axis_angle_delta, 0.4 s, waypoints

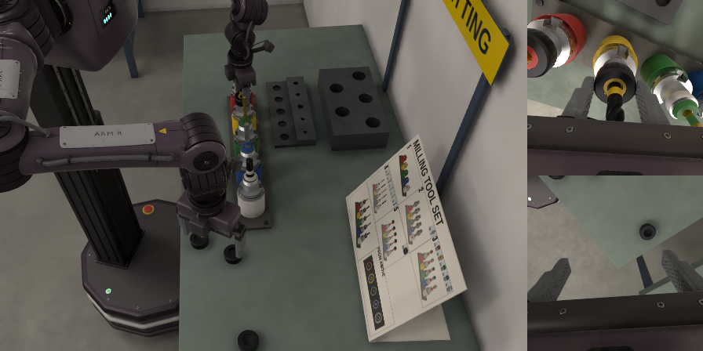R 454 -360 311, -1 0 -100, 98 -20 -1, 110. L 341 222 163, 0 -1 -100, 60 -80 0, 49. Base. Camera 692 -855 1174, -16 61 -78, 97 25 -1

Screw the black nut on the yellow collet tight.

right position: 0.0 0.1 0.0; rotation: 0.25 -0.19 -0.95 0.7
left position: 0.0 0.2 0.0; rotation: 0.00 -0.01 -1.00 49.4; gripper: 3.8
base: 0.0 0.0 0.0
